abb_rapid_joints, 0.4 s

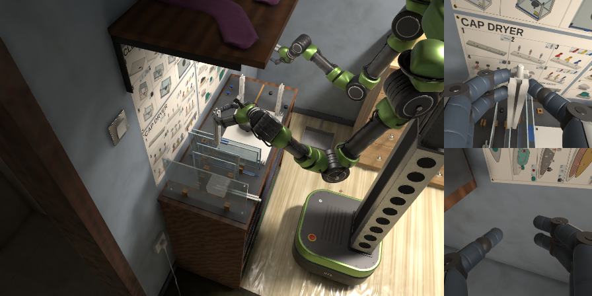R joints 16 8 106 -7 -83 -1, 657 -412 1048, 88 -33 -33, 35 1 94, 36, tips 0 -27 145, 12 26 146, -12 26 146. L joints 23 16 119 64 -85 69, 662 301 1236, 92 -5 -40, -1 -100 9, 16, tips 0 17 145, 12 -16 146, -12 -16 146. Torso joints 708. Base. Camera 323 1136 2105, 24 -60 -76, -93 -36 0
T_ROB_R: MoveAbsJ [16.3,8.1,106.0,-7.1,-83.4,-1.1], vmax, fine, tool0;
T_ROB_R: g_MoveTo 35.9;
T_ROB_R: Set_thumb [0.0,-26.8,145.2];
T_ROB_R: Set_index [11.5,26.3,146.4];
T_ROB_R: Set_middle [-11.5,26.3,146.3];
T_ROB_L: MoveAbsJ [23.2,16.4,119.4,64.2,-85.2,69.3], vmax, fine, tool0;
T_ROB_L: g_MoveTo 15.8;
T_ROB_L: Set_thumb [0.0,16.6,145.3];
T_ROB_L: Set_index [11.5,-16.3,146.0];
T_ROB_L: Set_middle [-11.5,-16.3,146.1];
Set_torso [707.5];
Set_base [0.0,0.0,0.0];

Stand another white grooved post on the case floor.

T_ROB_R: g_MoveTo 36.2;
T_ROB_R: Set_thumb [0.0,-26.7,145.2];
T_ROB_R: Set_index [11.5,27.0,146.4];
T_ROB_R: Set_middle [-11.5,27.0,146.3];
T_ROB_L: MoveAbsJ [9.8,11.9,113.6,60.2,-69.9,68.2], vmax, fine, tool0;
T_ROB_L: g_MoveTo 0.8;
T_ROB_L: Set_thumb [0.0,-6.4,135.2];
T_ROB_L: Set_index [11.5,3.5,137.6];
T_ROB_L: Set_middle [-11.5,4.8,136.6];
Set_base [0.2,0.0,0.0];
